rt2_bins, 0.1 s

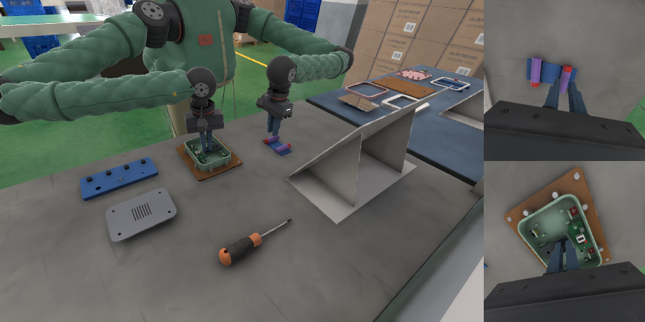R 545 -349 42, 0 0 -100, -42 -91 0, 7. L 634 -121 52, 0 0 -100, -98 18 0, 17. Camera 1042 -679 473, -54 54 -64, 69 72 3

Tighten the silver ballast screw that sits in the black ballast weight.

0 128 128 128 128 128 86 254 128 128 128 128 128 128 215
